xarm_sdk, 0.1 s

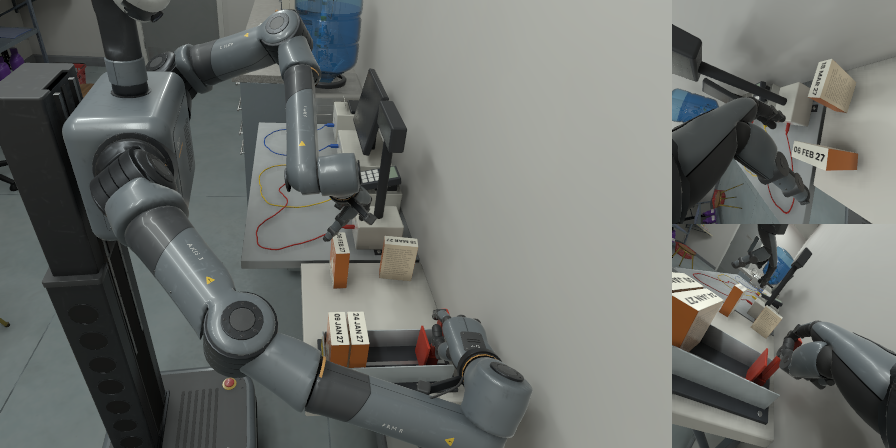R 583 -386 109, 9 41 -91, 20 88 42, 0, tips 35 78 94, 30 110 120, 6 40 65, -13 38 60. L 457 -63 161, -23 23 -94, -71 -70 0, 96, tips 17 13 122, 29 -106 123, 6 -107 125, -13 -40 67. Camera 267 -865 747, 17 80 -58, 98 -16 6
right.set_servo_cartesian([583.3, -386.1, 109.1, 155.1, -0.2, 167.1])
right.set_gripper_position(0)
right.move_thumb(35.2, 77.6, 94.3)
right.move_index(29.5, 110.0, 120.1)
right.move_middle(5.6, 40.3, 64.5)
right.move_ring(-13.0, 37.6, 59.7)
left.set_servo_cartesian([456.9, -63.1, 161.3, 180.0, 19.1, -45.4])
left.set_gripper_position(850)
left.move_thumb(16.7, 12.9, 121.9)
left.move_index(29.1, -105.9, 123.5)
left.move_middle(5.6, -106.6, 124.5)
left.move_ring(-13.1, -40.4, 66.5)

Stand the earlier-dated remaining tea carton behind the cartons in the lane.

right.set_servo_cartesian([584.3, -386.2, 109.4, 155.0, -0.2, 166.6])
right.move_thumb(35.3, 77.6, 94.3)
right.move_index(29.5, 110.0, 119.8)
right.move_middle(5.6, 39.8, 64.9)
right.move_ring(-12.8, 37.2, 60.0)
left.set_servo_cartesian([456.2, -62.9, 160.5, 180.0, 18.4, -60.5])
left.move_thumb(16.8, 12.7, 122.4)
left.move_index(28.7, -106.2, 123.8)
left.move_middle(5.6, -106.8, 124.5)
left.move_ring(-13.1, -40.3, 67.1)
